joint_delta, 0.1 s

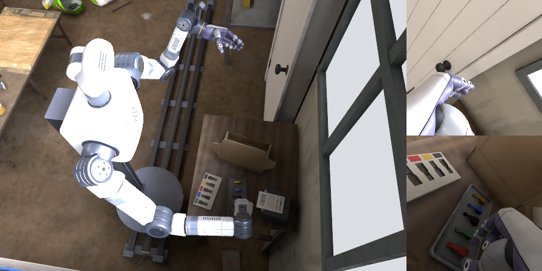R joints 33 14 -13 65 56 -90 -88, 578 -176 41, 7 1 -100, -7 100 0, 10, tips 15 29 124, 15 64 125, 6 44 75, -10 40 67, -22 39 60. L joints 8 35 47 130 66 -89 89, 459 406 450, 65 -73 -21, -66 -68 32, 96, tips 15 12 123, 21 -106 124, 4 -106 125, -13 -107 122, -28 -104 102. Torso joints 840. Base. Camera 513 -540 1435, -10 46 -88, 99 15 -3

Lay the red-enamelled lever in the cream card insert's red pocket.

R501496496470499517476501t499501500i500501500m500500500r500500500l500500500
